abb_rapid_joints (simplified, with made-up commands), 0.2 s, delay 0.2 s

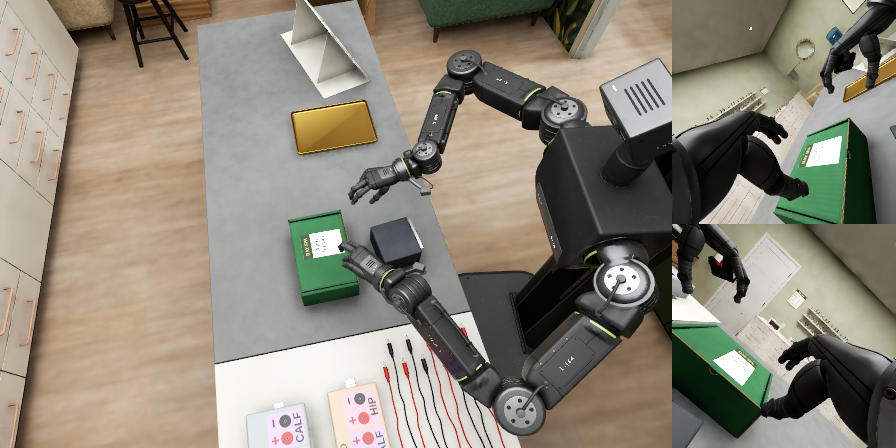R joints 74 59 -91 126 4 -52 84, 552 -139 167, 54 16 -83, 80 23 56, 54, tips 13 6 105, 21 73 106, 6 72 106, -8 35 54, -18 33 49. L joints 55 41 -58 106 52 -35 15, 586 43 181, 38 -38 -84, -59 60 -53, 61, tips 13 -3 105, 20 -76 105, 5 -76 105, -8 -34 56, -18 -33 50. Torso joints 692. Base. Camera 599 508 1156, 2 -50 -86, -100 3 -4
T_ROB_R: MoveAbsJ [74.3,58.8,-90.9,125.8,3.5,-51.9,83.8], v10, fine, tool0;
T_ROB_R: g_MoveTo 53.7;
T_ROB_R: Set_thumb [12.6,5.8,105.1];
T_ROB_R: Set_index [21.2,72.5,106.2];
T_ROB_R: Set_middle [5.6,71.5,105.8];
T_ROB_R: Set_ring [-8.4,34.7,54.1];
T_ROB_R: Set_little [-18.3,33.0,49.0];
T_ROB_L: MoveAbsJ [55.2,41.4,-57.9,105.8,52.2,-35.0,15.1], v10, fine, tool0;
T_ROB_L: g_MoveTo 60.6;
T_ROB_L: Set_thumb [12.8,-2.5,104.6];
T_ROB_L: Set_index [20.1,-75.7,105.3];
T_ROB_L: Set_middle [5.3,-75.7,105.0];
T_ROB_L: Set_ring [-8.2,-33.9,55.7];
T_ROB_L: Set_little [-18.0,-32.6,50.2];
Set_torso [692.5];
Set_base [0.0,0.0,0.0];

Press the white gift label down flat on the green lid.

T_ROB_R: MoveAbsJ [75.0,60.7,-90.8,127.0,4.8,-51.2,83.2], v40, fine, tool0;
T_ROB_R: g_MoveTo 59.8;
T_ROB_R: Set_thumb [12.6,3.2,104.7];
T_ROB_R: Set_index [19.7,75.7,105.2];
T_ROB_R: Set_middle [5.5,75.6,104.8];
T_ROB_R: Set_ring [-8.3,33.6,55.5];
T_ROB_R: Set_little [-17.4,32.9,50.3];
T_ROB_L: MoveAbsJ [55.4,43.9,-57.7,107.5,54.7,-34.8,14.2], v50, fine, tool0;
T_ROB_L: Set_thumb [13.3,-3.1,104.3];
T_ROB_L: Set_index [20.1,-75.9,105.3];
T_ROB_L: Set_middle [5.3,-76.1,105.0];
T_ROB_L: Set_ring [-8.2,-34.0,55.7];
T_ROB_L: Set_little [-17.9,-32.6,50.3];
